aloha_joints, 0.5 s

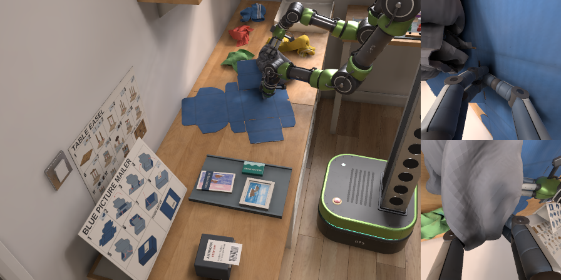R joints 0 6 101 -6 -72 -103, 603 -159 141, 34 54 -77, -47 81 35, 0, tips 0 -12 146, 12 -1 145, -12 1 147. L joints -20 15 68 -4 -72 -48, 593 -25 10, 38 -61 -70, -14 71 -69, 0, tips 0 -5 141, 12 -12 148, -12 -7 148. Torso joints 683. Base. Camera 185 1494 1221, 31 -65 -70, -93 -35 -10
[-0.350, 0.259, 1.194, -0.061, -1.260, -0.840, 0.00, 0.000, -0.005, 0.141, 0.012, -0.012, 0.148, -0.012, -0.007, 0.148, 0.001, 0.107, 1.755, -0.112, -1.265, -1.790, 0.00, 0.000, -0.012, 0.146, 0.012, -0.001, 0.145, -0.012, 0.001, 0.147, 0.683, 0.000, 0.000, 0.000]

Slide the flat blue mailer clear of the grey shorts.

[-0.349, 0.259, 1.138, -0.064, -1.218, -0.845, 0.00, 0.000, 0.000, 0.143, 0.012, 0.000, 0.145, -0.012, 0.002, 0.145, 0.110, 0.179, 1.547, -0.007, -1.180, -1.929, 0.00, 0.000, 0.014, 0.132, 0.012, -0.015, 0.137, -0.012, -0.017, 0.136, 0.681, 0.000, 0.000, 0.000]
